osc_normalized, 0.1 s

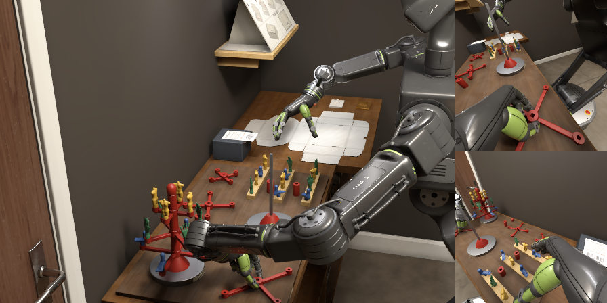R 410 -310 163, -19 58 -79, 95 31 0, 96, tips 15 -12 123, 21 106 124, 4 106 125, -13 107 122, -28 104 102. L 388 282 29, -44 0 -90, 0 100 0, 10, tips 15 -29 124, 15 -64 125, 6 -44 68, -10 -40 60, -21 -40 55. Base. Camera 82 1457 926, 27 -87 -42, -96 -29 -3

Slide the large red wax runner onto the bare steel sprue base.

[0.000, 0.000, 0.000, 0.000, 0.000, 0.000, -1.00, 0.000, 0.000, 0.000, 0.000, 0.000, 0.000, 0.000, 0.000, 0.000, 0.000, 0.000, 0.000, 0.000, 0.000, 0.000, -0.001, -0.001, 0.013, 0.000, 0.000, 0.000, 1.00, 0.000, 0.000, 0.000, 0.000, 0.000, 0.000, 0.000, 0.000, -0.012, 0.001, -0.006, -0.009, 0.000, 0.000, -0.008, 0.000, 0.000, 0.000]
